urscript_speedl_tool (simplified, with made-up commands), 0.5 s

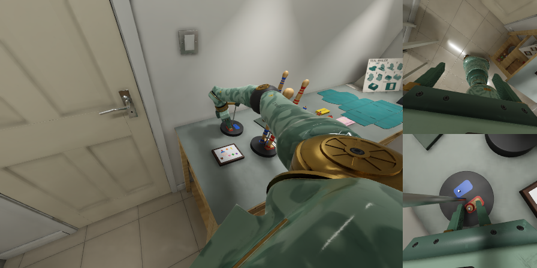R 164 506 639, 40 91 1, 0 1 -100, 28. L -383 170 10, 0 100 0, 70 0 72, 110. Base. Head -46 42. Camera 550, 0 67 74, 100 0 0

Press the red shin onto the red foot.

right: speedl(in_tool([0.013, -0.001, -0.028, 0.00, 0.00, 0.00]), a=5)
right: rq_move(190)
left: speedl(in_tool([0.000, 0.000, 0.000, 0.00, 0.00, 0.00]), a=5)
left: rq_move(0)
set_base([0.000, 0.000, 0.000])
set_head([0.00, 0.00])
